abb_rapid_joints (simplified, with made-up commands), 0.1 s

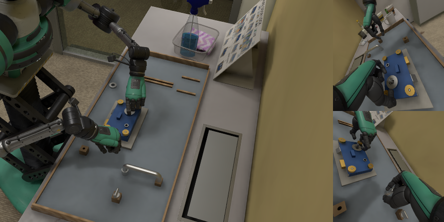R joints 15 51 -14 123 55 -69 -1, 452 -207 862, 0 0 -100, 81 58 1, 5, tips 15 32 125, 16 61 126, 6 44 74, -10 40 66, -21 39 60. L joints 42 36 -48 105 68 -69 -26, 440 35 825, -5 -1 -100, -26 96 0, 31, tips 15 -15 107, 16 -79 108, 6 -44 74, -10 -40 66, -21 -39 60. Torso joints 246. Base. Camera 766 -883 1838, -13 68 -72, 96 27 8
T_ROB_R: MoveAbsJ [14.5,50.7,-14.0,122.5,54.8,-69.4,-1.0], v10, fine, tool0;
T_ROB_R: g_MoveTo 5.2;
T_ROB_R: Set_thumb [14.8,32.3,124.5];
T_ROB_R: Set_index [15.9,61.3,125.7];
T_ROB_R: Set_middle [6.3,43.7,74.0];
T_ROB_R: Set_ring [-10.0,40.0,66.2];
T_ROB_R: Set_little [-21.0,38.8,59.9];
T_ROB_L: MoveAbsJ [42.4,35.6,-48.4,105.3,68.3,-69.3,-26.2], v10, fine, tool0;
T_ROB_L: g_MoveTo 30.8;
T_ROB_L: Set_thumb [15.4,-15.2,107.2];
T_ROB_L: Set_index [16.1,-78.5,107.8];
T_ROB_L: Set_middle [6.1,-43.5,74.1];
T_ROB_L: Set_ring [-10.1,-39.9,66.1];
T_ROB_L: Set_little [-21.2,-39.4,59.5];
Set_torso [245.7];
Set_base [0.0,0.0,0.0];

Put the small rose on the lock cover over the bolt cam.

T_ROB_R: MoveAbsJ [12.5,53.0,-10.6,122.0,58.0,-68.6,-2.8], v150, fine, tool0;
T_ROB_R: g_MoveTo 5.5;
T_ROB_R: Set_thumb [14.9,32.2,124.5];
T_ROB_R: Set_index [15.9,60.4,125.7];
T_ROB_R: Set_middle [6.3,43.8,73.8];
T_ROB_R: Set_ring [-10.1,40.1,65.5];
T_ROB_R: Set_little [-20.8,38.6,60.0];
T_ROB_L: MoveAbsJ [41.3,41.4,-47.4,110.8,72.0,-69.2,-27.5], v300, fine, tool0;
T_ROB_L: g_MoveTo 28.0;
T_ROB_L: Set_thumb [16.4,-16.2,107.2];
T_ROB_L: Set_index [16.1,-77.5,107.8];
T_ROB_L: Set_middle [6.1,-43.5,75.1];
T_ROB_L: Set_ring [-10.1,-40.9,66.1];
T_ROB_L: Set_little [-21.2,-38.4,59.5];
Set_base [0.1,0.1,0.0];
